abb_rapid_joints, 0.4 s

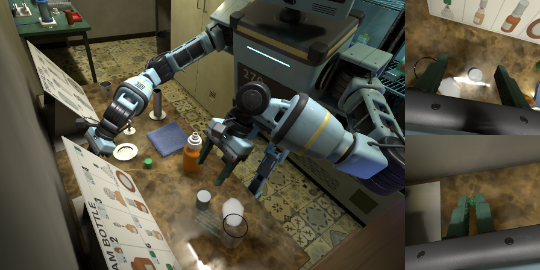R joints 76 24 -60 65 -152 58 46, 725 -229 884, 67 -5 -74, -8 -100 0, 11. L joints 104 38 -76 110 -112 90 61, 535 146 1067, 43 -5 -90, -14 -99 -1, 68. Torso joints 468. Base. Camera 840 368 1524, -56 -48 -67, -72 69 11
T_ROB_R: MoveAbsJ [76.1,24.2,-59.8,65.4,-151.9,58.3,46.0], vmax, fine, tool0;
T_ROB_R: g_MoveTo 11.2;
T_ROB_L: MoveAbsJ [104.1,37.9,-76.2,109.7,-112.4,89.9,61.0], vmax, fine, tool0;
T_ROB_L: g_MoveTo 67.9;
Set_torso [467.6];
Set_base [0.0,0.0,0.0];

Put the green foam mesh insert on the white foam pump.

T_ROB_R: MoveAbsJ [70.4,33.5,-59.5,93.8,-153.9,71.5,53.4], vmax, fine, tool0;
T_ROB_R: g_MoveTo 8.7;
T_ROB_L: MoveAbsJ [104.2,37.8,-76.0,108.0,-114.2,89.1,61.6], vmax, fine, tool0;
Set_base [-0.1,0.1,0.0];
